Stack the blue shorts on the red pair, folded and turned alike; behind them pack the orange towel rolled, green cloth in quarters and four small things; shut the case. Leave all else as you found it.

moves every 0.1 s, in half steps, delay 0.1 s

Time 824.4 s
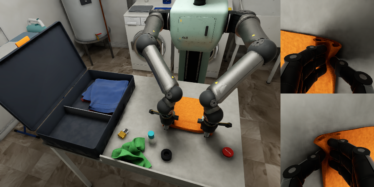C544 R518704397510595529530469590006t500488646i523509648m500512648r477509647e495604444 L566704383510595530471531410005t500513646i523491648m500490648r477493648e610603407

Ri500492499r500493499 Li500508499m500508499
R499506504500500500500t500502499m500498499r500493499 Lm500509498
Rt500507497i500495497m500494498r500495497 Lt500486494i500507496m500508496r500509495
Rt500517493i500490495m500489496r500490495 Lt500476488i500511493m500512493r500514493
R497502505495500503500t500525487i500485492m500484493r500486492 L502498501494502501500t500470483i500514491m500516491r500517491
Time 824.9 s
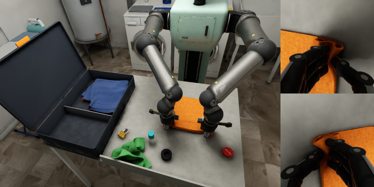C544 R518704397510595530529469590006t500486645i523505648m500510647r477506648e495605444 L566704384510595530471532410003t500515646i523496648m500494648r477497648e609603407

R498496507485500506500t500526486i500485492m500483493r500485493 L503492503485502506500i500512494
R500490508477500508500 L503486505477500508500t500473485m500517492
R501484510475500508500r500488494 L504482507475498506500
R501484510475500508500i500490495 L504482509475500506500
R501486510475500506500 L502482510475500508500r500511494
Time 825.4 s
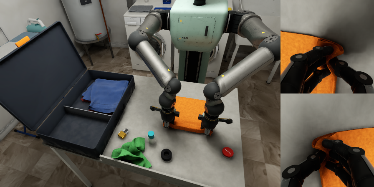C544 R518702398505598517530482594003t500489644i523500645m500510647r477501645e484600447 L566702384506598517470518406002t500512645i523502644m500492647r477502645e620599406

R501486512475502506500 L505486511475500508500e542482504
R503486514475502508500 L505488511475500508500
R503488514475500508500 L503488514477500508500
R504488515477500508500 L506488515477500508500
R503490520477500506500 L507490519475500508500
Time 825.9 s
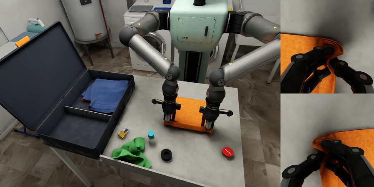C544 R519699400498600494531506595003t500489645i523498644m500510647r477501645e474595453 L567698386498600495469495405002t500512645i523503644m500492647r477503645e632595407

R505490521475500506500 L507490521475500508500
R506492523475500506500 L506492523477500508500
R506494523477500508500 L508494523477500508500
R506498523477500508500 L508498523475500506500
R506500525477500508500 L508500523475500506500
